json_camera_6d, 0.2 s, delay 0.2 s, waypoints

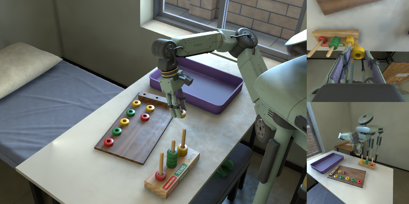R 99 29 1369, 25 87 43, 58 -49 65, 39. Base. Camera 1065, 2 -79 -61
{"arm": {"position": [0.099, 0.029, 1.369], "rotation": [-0.776, -0.088, 0.625, 0.580, -0.491, 0.650], "gripper": 0.039}, "base": [0.000, 0.000, 0.000]}

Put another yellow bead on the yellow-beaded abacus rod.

{"arm": {"position": [0.112, 0.070, 1.326], "rotation": [-0.772, -0.074, 0.632, 0.581, -0.486, 0.653], "gripper": 0.030}, "base": [0.000, 0.000, 0.000]}
